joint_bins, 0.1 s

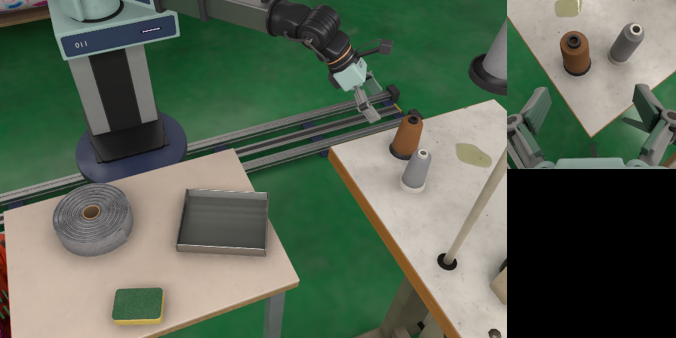R joints -33 96 121 159 14 -56 152, 763 519 206, 43 51 -74, 82 -56 9, 96. Torso joints 508. Camera 1440 -46 941, -61 24 -75, 36 93 0

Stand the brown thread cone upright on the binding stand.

126 127 130 130 126 130 130 255 128
